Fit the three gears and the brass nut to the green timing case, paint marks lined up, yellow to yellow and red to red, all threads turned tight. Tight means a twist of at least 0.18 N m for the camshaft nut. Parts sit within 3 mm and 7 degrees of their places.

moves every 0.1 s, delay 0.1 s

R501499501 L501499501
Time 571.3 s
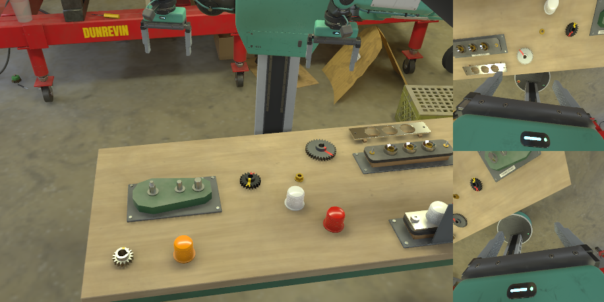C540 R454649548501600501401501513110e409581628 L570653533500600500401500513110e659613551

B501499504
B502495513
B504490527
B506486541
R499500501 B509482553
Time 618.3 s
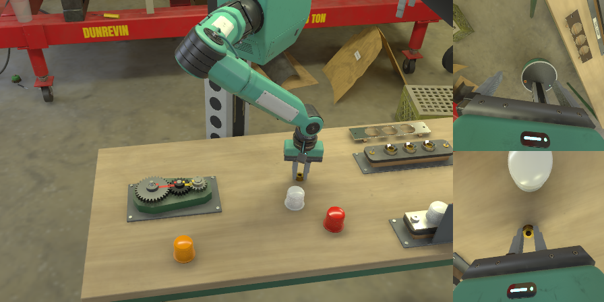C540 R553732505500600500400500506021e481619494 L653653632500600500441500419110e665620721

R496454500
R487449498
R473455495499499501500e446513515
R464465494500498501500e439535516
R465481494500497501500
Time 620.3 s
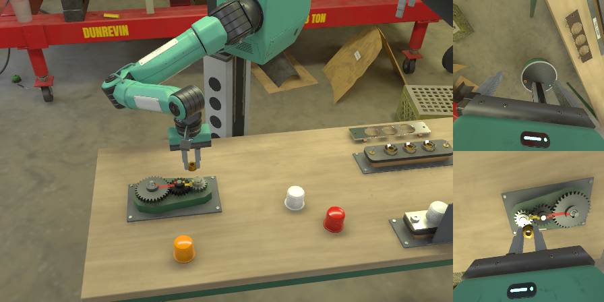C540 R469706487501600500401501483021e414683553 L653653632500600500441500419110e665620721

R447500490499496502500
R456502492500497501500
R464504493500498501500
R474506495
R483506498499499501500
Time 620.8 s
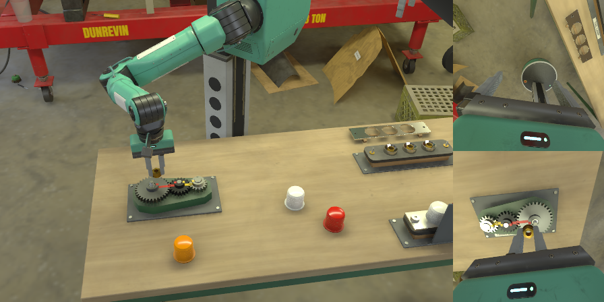C540 R446708482500600500402500478021e410682562 L653653632500600500441500419110e665620721

R492506500
R497505501
R499502501500500500500
R500500501
hold
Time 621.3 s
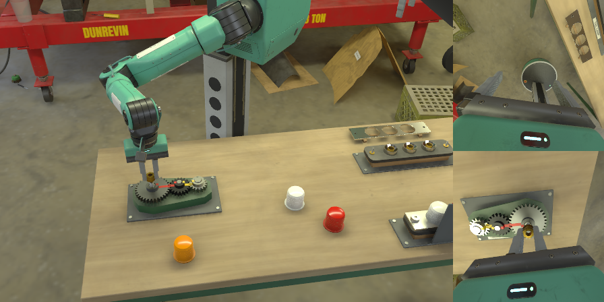C540 R443711481500600500403500477021e409682564 L653653632500600500441500419110e665620721

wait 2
R500503501
R500506501
R500507501500500499500
R500505501
R499505502
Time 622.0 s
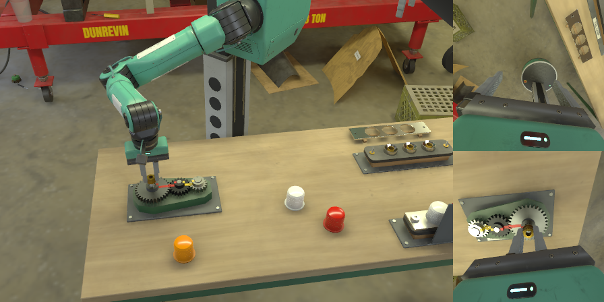C540 R443713481500600500403500477021e409682564 L653653632500600500441500419110e665620721

R499505502
R500503501
R500501501
hold
hold
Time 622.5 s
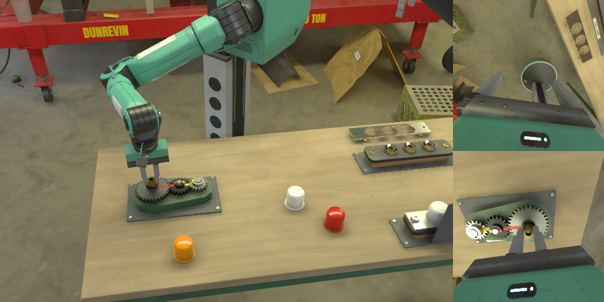C540 R443715481500600500403500477021e410683565 L653653632500600500441500419110e665620721

R500501501501524500500e505510498
R500501501501549500500
R500501501500561500500
R500501501500562500500e507513498
R500501501500562500500e505508498
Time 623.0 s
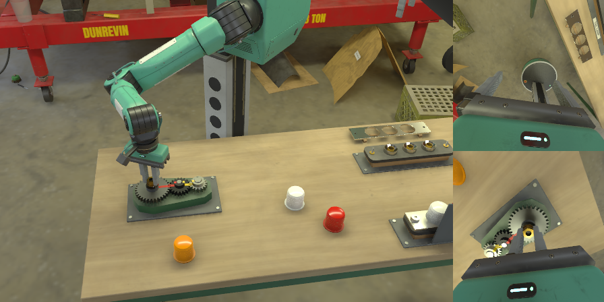C540 R443715481500600500409500541021e412688564 L653653632500600500441500419110e665620721

R500501501500563500500e500499499
R500500500500563499500
R500500500500562499500e499498499
R500500500500562500500
R500500500500562500500e499498500
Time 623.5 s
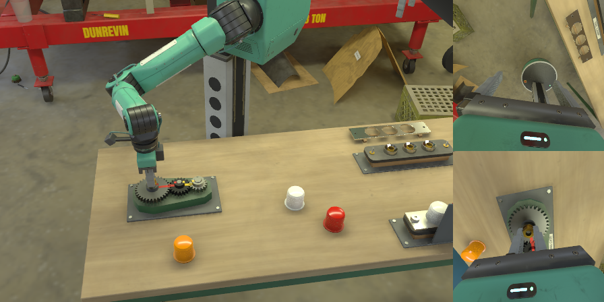C540 R443715481500600500497500600021e413690564 L653653632500600500441500419110e665620721

R500500499500562500500e502503499
R500500499500562500500e499498500
R500500499500563500500e500500499
R499500499500563500500e498496500
R499500499500562500500e500501500
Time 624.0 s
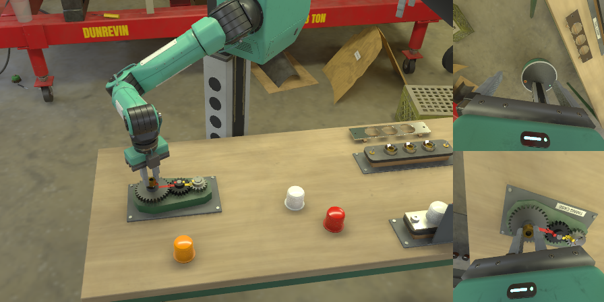C540 R443715482500600500588500548021e413690564 L653653633500600500441500419110e665620721

R499500499500563500500e499499500
R499500499500563500500e502503499
R499500499500563500500e500499500
R499500500500562500500e501502499
R498500500500562500500e499499500
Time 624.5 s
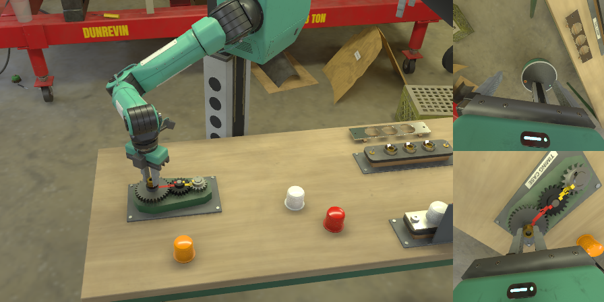C540 R443715482500600500582500442021e413690564 L653653633500600500441500419110e665620721

R498500500500562500500e499499500
R498500500500563500500e499498500
R499500500500562500500e500500499
R499500501500563500500e501500499
R499500501500562500500
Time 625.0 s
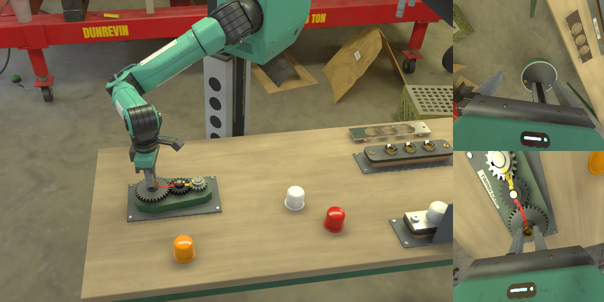C540 R443715481500600500485500401021e413690564 L653653632500600500441500419110e665620721

R499500501500558500500
R499500501500537500500
R499500501500515500500
hold
hold
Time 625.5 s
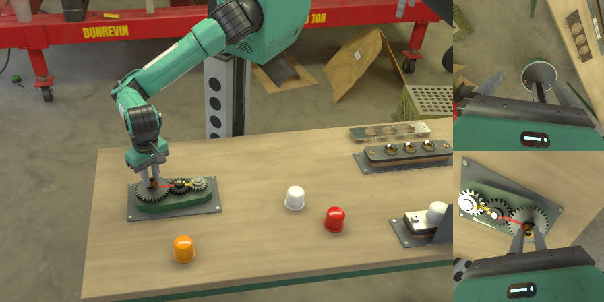C540 R443715481500600500426500432021e416695563 L653653632500600500441500419110e665620721

R499500501500500500512
hold
hold
hold
R500499501500496500500
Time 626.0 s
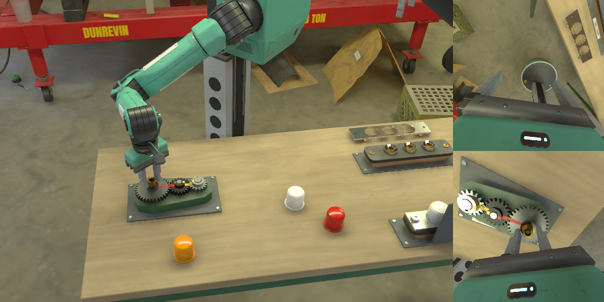C540 R443716481500600500426500432033e416695563 L653653632500600500441500419110e665620721

R500498501500475500500
R500498501500453500500
R499498501500442500500
R499499501500440500500
R500499501500440500500
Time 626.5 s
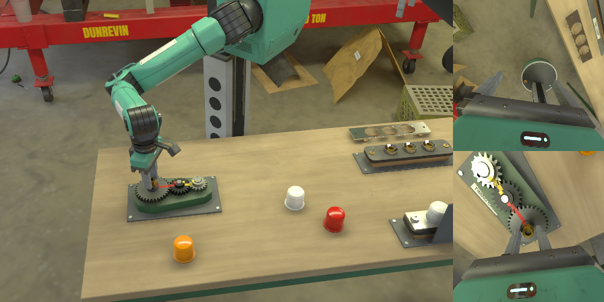C540 R443715481500600501483501401033e413689564 L653653632500600500441500419110e665620721

R500499501499439500500
R500499501499439499500
R500499501500439500500e497494500
R500499501500439500500e499498499
R500499501500439500500e501503500
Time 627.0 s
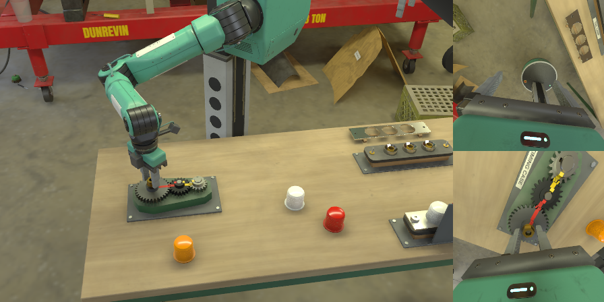C540 R443715481500600500580500440033e408680565 L653653632500600500441500419110e665620721

R499499501500439500500e501501500
R499499501499440500500
R500499501499440500500e500501500
R500499502500440500500
R500499501500439500500e502505499
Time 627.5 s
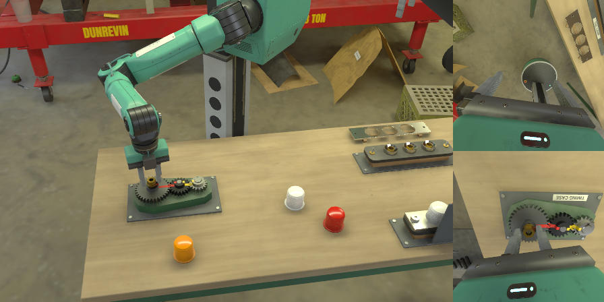C540 R443715481500600500590500543033e408680565 L653653632500600500441500419110e665620721

R499498501500439500500e502502499
R500499501500440499500e499498501
R500499501500440500500e500500499
R500499501500440500500
R500499501500439500500e502504499
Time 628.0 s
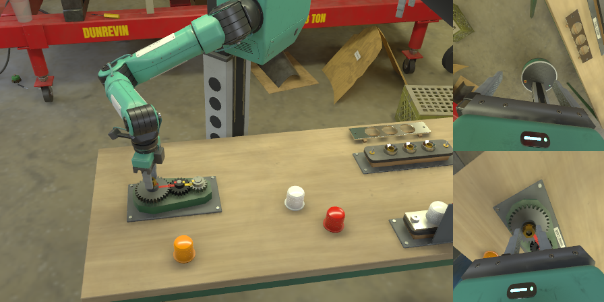C540 R443715481500600500504500600033e408680565 L653653632500600500441500419110e665620721

R499499501500439500500e501502500
R499499501500439500500e500500500
R499499502500439500500e500500500
R500499502500443500500
R500499501500463500500
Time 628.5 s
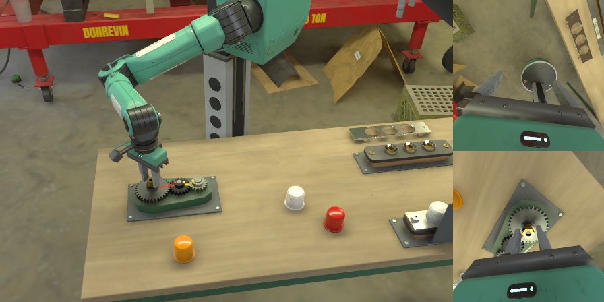C540 R443715481500600500413500550033e409681565 L653653632500600500441500419110e665620721

hold
R500499501
hold
R500499501500500500467
hold
hold
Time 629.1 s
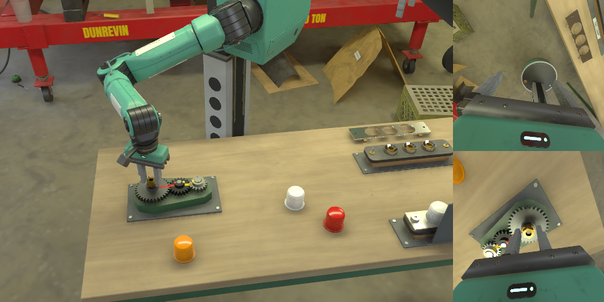C540 R443715481500600501404500529030e408679565 L653653632500600500441500419110e665620721

hold
R500499501500504500500
R500499501500524500500e504511500
R500499501499546500500
R500499501499558500500
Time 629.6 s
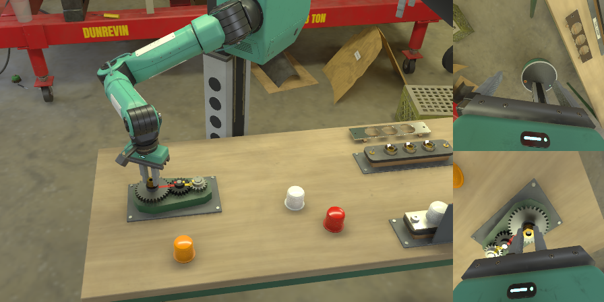C540 R443715481500600501409500542021e408680565 L653653632500600500441500419110e665620721

R500499501500561500500
R500499501500561500500e512522497
R500499501500560500500e508514498
R500499501500560500500e503506499
R500499500499560500500e500500500
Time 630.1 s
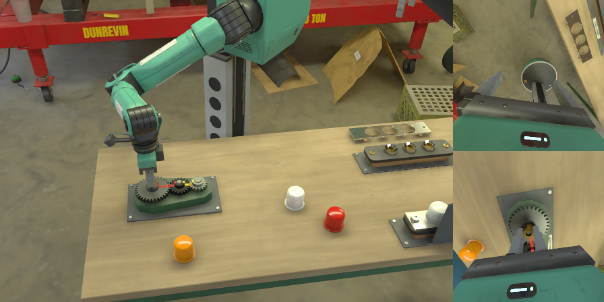C540 R443715481500600501493499600021e413689564 L653653632500600500441500419110e665620721

R500499500500561500500e501502499
R500499500500560500500e500499499
R500499500500560500500e501501499
R500499499500560500500e500499499
R500499499500560500500e500501499
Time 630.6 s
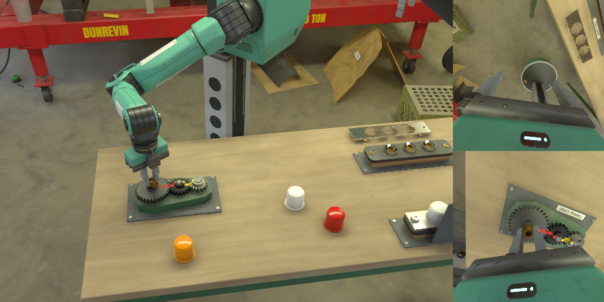C540 R443715482501600501585499553021e413690564 L653653632500600500441500419110e665620721

R500499499500561500500e498496499
R500499499500561500500e500500499
R499499499500561500500e499497499
R499499499500561500500e501502498
R499499499500560501500e499498499
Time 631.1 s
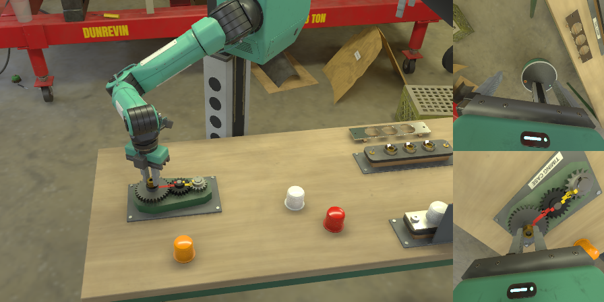C540 R443715482501600500586500449021e413690564 L653653632500600500441500419110e665620721

R499499499500561501500e502502498
R499499500500561500500e499497499
R498499500500560500500e501502499
R498499500500560500500e499498499
R498499500500561500500e502502498
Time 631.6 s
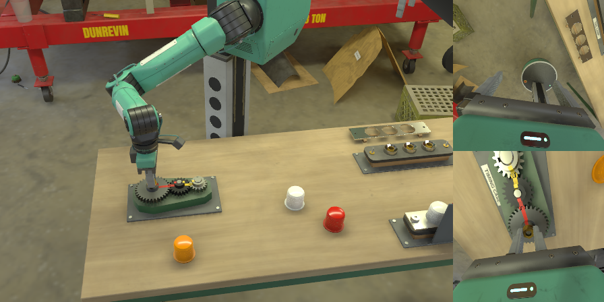C540 R443716481501600500495500400021e413690564 L653653632500600500441500419110e665620721

R499499500500556500500
R499499501500536500500
R499499501500514500500
hold
hold
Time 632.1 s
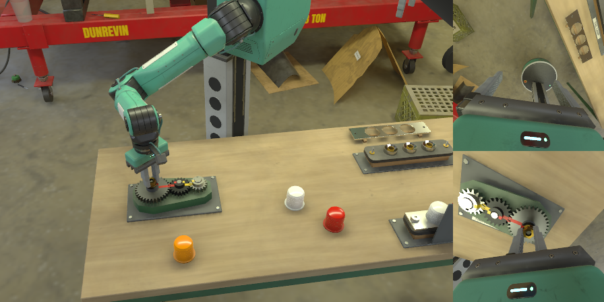C540 R443716481500600500428500431021e415693563 L653653632500600500441500419110e665620721

R499499501500500500512
hold
hold
hold
R500499501500496500500
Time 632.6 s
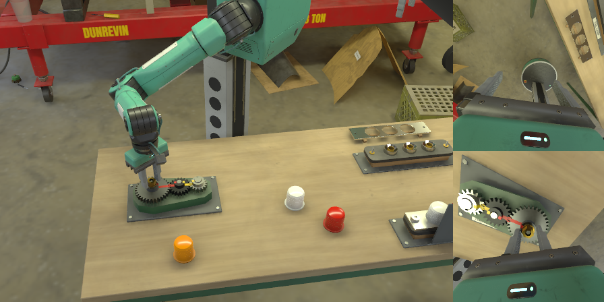C540 R443716481500600500428500431033e415693563 L653653632500600500441500419110e665620721

R500499501500476500500
R499499501500454500500
R499498502500442500500
R499498501500439500500
R500499501499439500500
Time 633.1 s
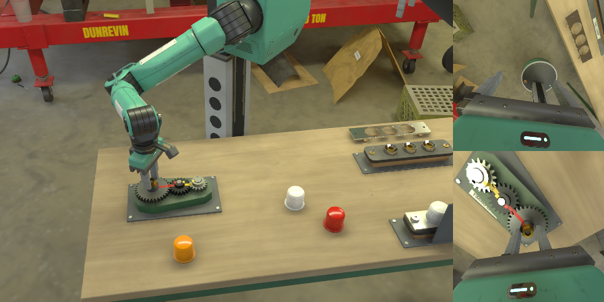C540 R443716481500600501474501403033e412688564 L653653632500600500441500419110e665620721

R500500501499440500500
R500499502500440500500e497493501
R500499501500439500500e499497499
R500499501500439500500e498496500
R499499501500439500500e500501500
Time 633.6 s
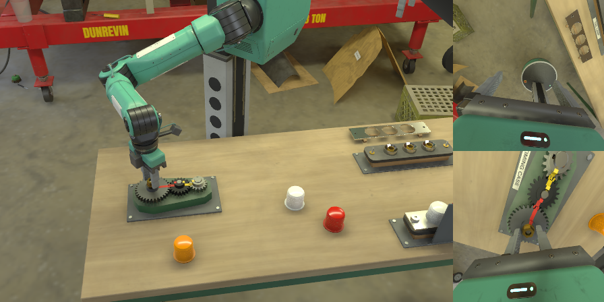C540 R443716481500600500574500432033e409681565 L653653632500600500441500419110e665620721

R500498501500440500500
R500499501500440500500e502504499
R500499501499440500500
R499500501499440499500e499499502
R499499502500439500500e501502500
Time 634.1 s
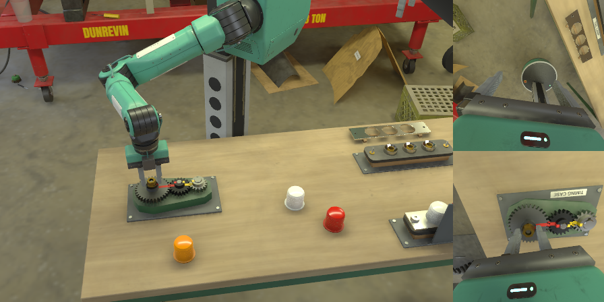C540 R443716481500600500594500534033e409681565 L653653632500600500441500419110e665620721

R500499501500439500500
R500499501500439500500e502503498
R499499501500440500500
R500499501500439500500e500501500
R500498501500440500500e501502499
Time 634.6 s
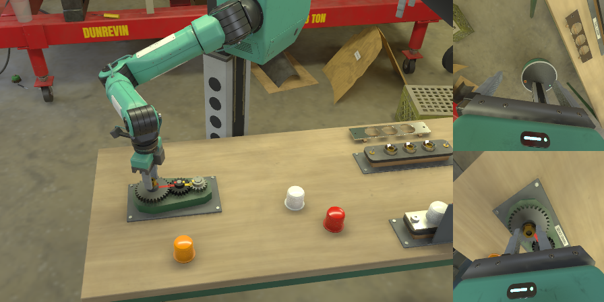C540 R443716481500600500513500599033e408681565 L653653632500600500441500419110e665620721

R500499501500439500500e500501500
R499499501500439500500e501503500
R500499501500440500500
R500499501500444500500e499497500
R500499502500463500500
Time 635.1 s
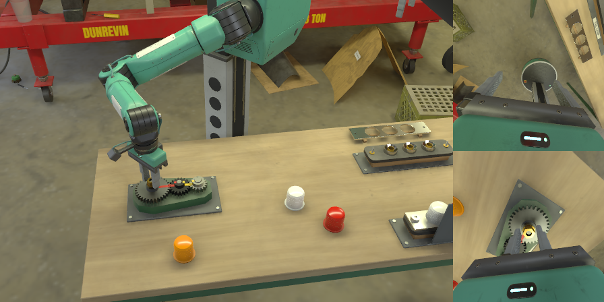C540 R443716481500600500418500558033e408681565 L653653632500600500441500419110e665620721

hold
R499499501
R499499501500500500500
hold
R500499501500500500467
hold
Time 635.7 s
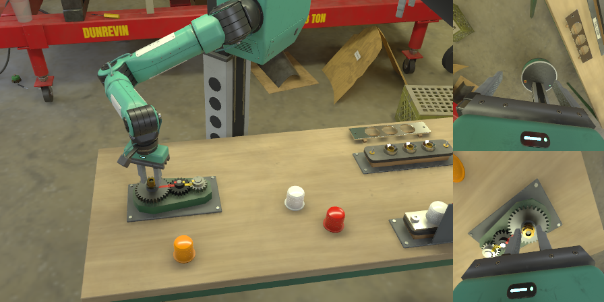C540 R443716481500600500404500528033e408680565 L653653632500600500441500419110e665620721

hold
hold
R500499501500504500500
R500499501500524500500e505511498
R500499501500546500500
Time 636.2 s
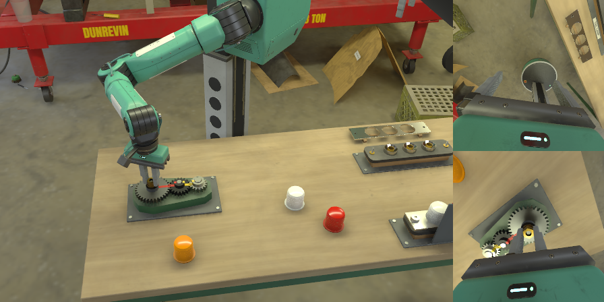C540 R443716481500600501405500530021e408680565 L653653632500600500441500419110e665620721

R500499501500558500500
R500499501500561500500
R500499501500561500500
R500499501500561500500e505509499
R500499501500561500500
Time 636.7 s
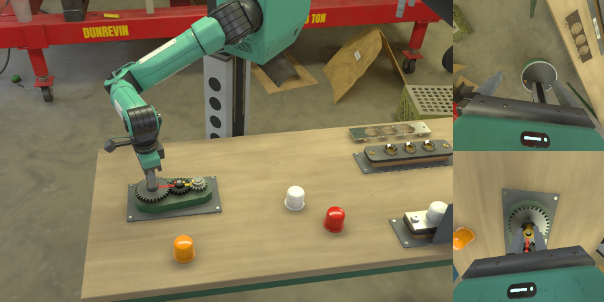C540 R443716481500600501470500595021e413689564 L653653632500600500441500419110e665620721

R500499500500561500500e500500499
R500499500500561500500e500501499
R500499500500561500500e498496499
R500499500500561500500
R500499500500561500500e500498499
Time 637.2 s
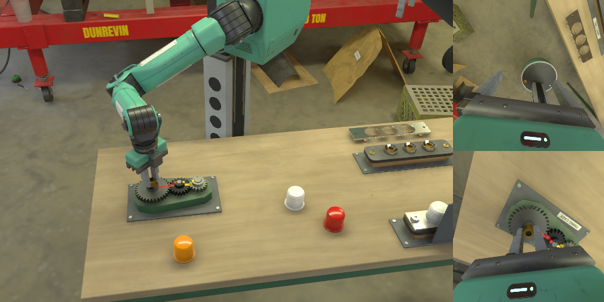C540 R443716482501600500571499570021e413690564 L653653632500600500441500419110e665620721

R500499500500560500500e498496499
R500499499500560500500e498495499
R499499499500561500500e500499498
R499499499500561500500e500499498
R499499499500560500500e500500498
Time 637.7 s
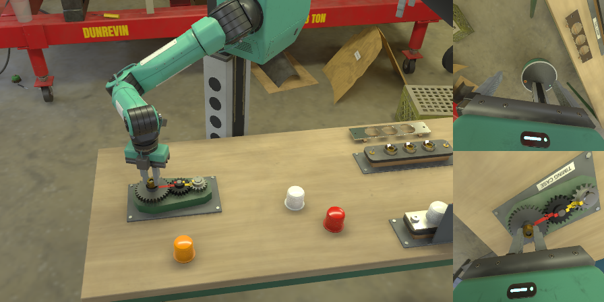C540 R443716482500600500595500469021e413690564 L653653632500600500441500419110e665620721

R499499500500560500500e501500498
R499499500500561500500e501500498
R499499500500561500500e501500498
R499499500500561500500e498496499
R499499500500561500500e500499499
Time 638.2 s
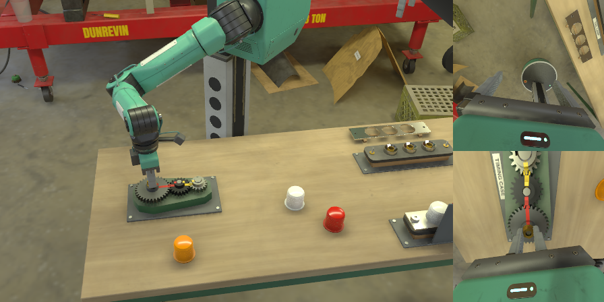C540 R443716481500600500517500401021e413690564 L653653632500600500441500419110e665620721

R499499500500561500500
R499498500500557500500
R499498501500536500500
R499498501500514500500
hold
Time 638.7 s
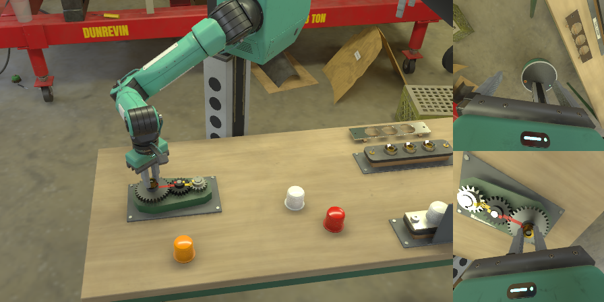C540 R443716481500600500429500430021e416695563 L653653632500600500441500419110e665620721

hold
R499498501500500500512
hold
hold
hold
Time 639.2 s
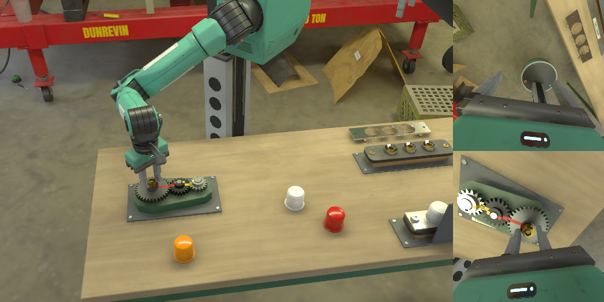C540 R443716481500600500427500431033e416695563 L653653632500600500441500419110e665620721

R500500501500496500500
R500499501500476500500
R499499501500454500500
R499499501500442500500
R500499501500439500500
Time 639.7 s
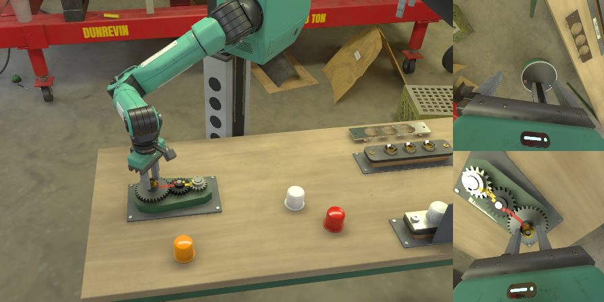C540 R443716481500600500463500407033e414691564 L653653632500600500441500419110e665620721

R500499501500439500500
R500499502500439499500
R500499502500440499500
R499499501499440500500e498497501
R499499501499440500500
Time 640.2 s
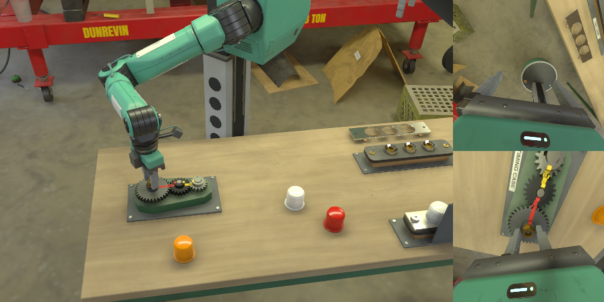C540 R443716481500600501566500424033e409681565 L653653632500600500441500419110e665620721

R500499501500439500500e501502500
R500498501500439500500e501501499
R500499501500439500500e500501500
R500499501500440500500e500501500
R500499501500439499500
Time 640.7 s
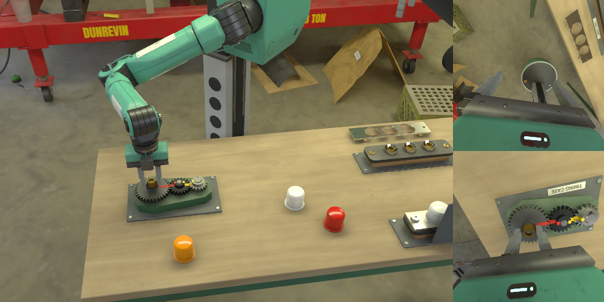C540 R443716481500600500597500524033e409681565 L653653632500600500441500419110e665620721

R499499501500440499500e501501499
R499499501499440500500e501502500
R500499501499439500500e501503500
R500499501500439500500e501501498
R500499501500440500500
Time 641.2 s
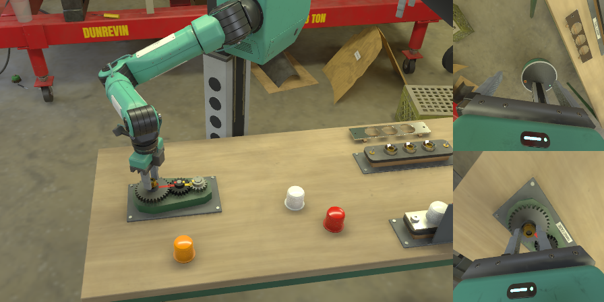C540 R443716481500600500524500597033e409681565 L653653632500600500441500419110e665620721

R500499501500439500500e500501500
R499499502500439500500e500501500
R500499501500440500500e501503500
R500499501500440500500e501500499
R500499501500444500500
